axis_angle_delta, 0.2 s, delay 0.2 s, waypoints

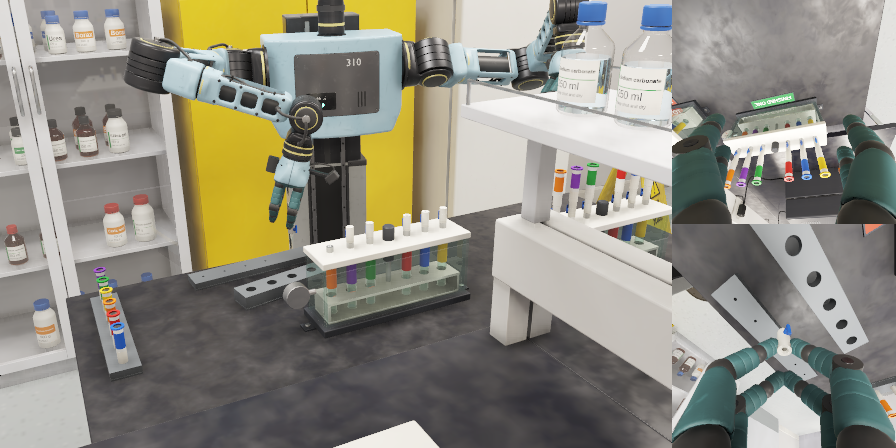R 353 -165 121, -3 -26 -97, 97 -25 4, 6, tips 19 -11 129, 19 11 130, -19 5 128, -19 -5 128. L 341 462 292, 26 0 -97, 0 100 0, 112, tips 19 66 131, 19 -66 131, -19 -66 131, -19 66 131. Base. Camera 1608 -273 615, -91 16 -38, 18 98 -3

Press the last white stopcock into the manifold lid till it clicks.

right position: 5.8 1.0 2.0; rotation: 0.00 0.00 1.00 32.6; gripper: 0.0; thumb: 0.0 2.3 -1.3; index: 0.0 -3.6 -2.6; middle: 0.0 -2.9 -2.1; ring: 0.0 2.9 -2.1
left position: 0.0 -0.1 0.0; rotation: -0.57 0.45 0.68 0.3
base: 0.0 0.0 0.0
